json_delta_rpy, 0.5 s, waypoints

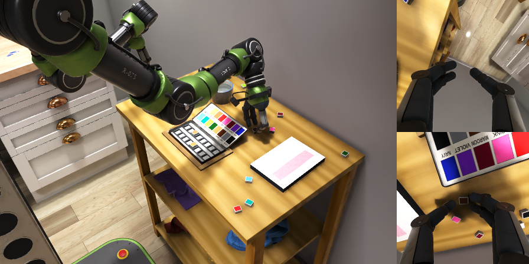R 621 -145 29, 0 0 -100, 25 97 0, 25, tips 0 -21 145, 12 21 146, -12 20 147. L 501 381 66, 0 0 -100, -35 94 1, 25, tips 0 22 145, 12 -20 146, -12 -20 146. Base. Camera -32 -770 771, 43 63 -65, 79 -61 -6

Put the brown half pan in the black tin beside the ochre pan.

{"right": {"position": {"x": 2.1, "y": 1.2, "z": -12.6}, "rotation": {"roll": -0.1, "pitch": 0.0, "yaw": -2.6}, "grip": 0.16, "thumb": {"thumb_x": 0.0, "thumb_y": 3.0, "thumb_z": 0.0}, "index": {"index_x": 0.0, "index_y": -4.0, "index_z": 0.0}, "middle": {"middle_x": 0.0, "middle_y": -5.0, "middle_z": -1.0}}, "left": {"position": {"x": 0.5, "y": -0.1, "z": 0.9}, "thumb": {"thumb_x": 0.0, "thumb_y": -0.1, "thumb_z": -0.4}, "index": {"index_x": 0.0, "index_y": -0.1, "index_z": 0.1}, "middle": {"middle_x": 0.0, "middle_y": -0.1, "middle_z": 0.1}}, "base": {"forward": 0.1, "left": -0.1, "turn_left": 0.0}}
